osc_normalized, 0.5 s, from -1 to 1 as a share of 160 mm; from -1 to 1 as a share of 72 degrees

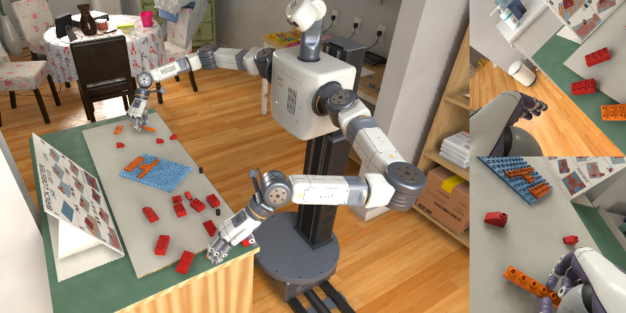R 566 -514 20, 0 0 -100, 74 67 0, 4, tips 18 33 106, 19 59 108, 6 44 69, -9 40 61, -21 40 55. L 565 394 128, 0 0 -100, -98 17 0, 96, tips 15 12 123, 21 -106 124, 4 -106 125, -13 -107 122, -28 -104 102. Base. Camera 856 959 888, -38 -72 -58, -88 47 -1

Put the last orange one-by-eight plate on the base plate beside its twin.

[-0.002, -0.002, 0.062, 0.000, 0.000, 0.000, 1.00, 0.000, 0.000, 0.000, 0.000, 0.000, 0.000, 0.000, 0.001, -0.034, -0.001, 0.006, -0.019, -0.004, 0.008, -0.022, 0.000, 0.000, 0.000, 0.000, 0.000, 0.000, -1.00, 0.000, 0.000, 0.000, 0.000, 0.000, 0.000, 0.000, 0.000, 0.000, 0.000, 0.000, 0.000, 0.000, 0.000, 0.000, 0.000, 0.000, 0.000]
